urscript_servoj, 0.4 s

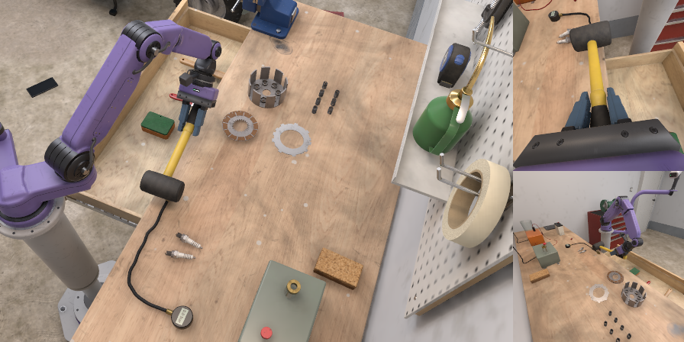R joints 3 -31 49 86 -15 89 -14, 427 81 249, -48 -54 -69, -75 67 -1, 32. Camera 223 -614 1260, 27 43 -86, 91 -40 9
servoj([0.0607, -0.5382, 0.8573, 1.4980, -0.2629, 1.5561, -0.2494])
rq_move(168)

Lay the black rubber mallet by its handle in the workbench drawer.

servoj([-0.0295, -0.5916, 0.8458, 1.6254, -0.0167, 1.4494, -0.0105])
rq_move(195)
